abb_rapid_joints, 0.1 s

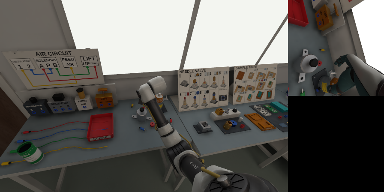R joints 32 23 101 8 -88 -18, 560 -413 143, 7 -43 -90, 99 16 0, 71, tips 15 5 125, 24 90 126, 6 92 126, -10 40 65, -22 39 59. Torso joints 312. Base. Head -33 35. Camera 96 -52 624, 65 -44 -62, -54 -84 3
MoveAbsJ [31.6,22.7,101.3,7.9,-87.8,-18.4], vmax, fine, tool0;
g_MoveTo 71.2;
Set_thumb [15.1,4.7,125.2];
Set_index [23.7,90.1,125.9];
Set_middle [6.5,91.7,125.5];
Set_ring [-10.1,40.4,65.5];
Set_little [-21.5,39.1,59.1];
Set_torso [311.6];
Set_base [0.0,0.0,0.0];
Set_head [-32.9,35.1];

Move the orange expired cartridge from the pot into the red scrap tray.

MoveAbsJ [31.8,34.2,97.8,23.9,-82.1,-23.4], vmax, fine, tool0;
g_MoveTo 56.8;
Set_thumb [15.1,17.7,125.2];
Set_index [23.7,83.1,125.9];
Set_middle [6.5,84.7,125.5];
Set_ring [-10.1,40.4,63.5];
Set_little [-21.5,39.1,57.1];
Set_base [0.1,0.1,0.0];
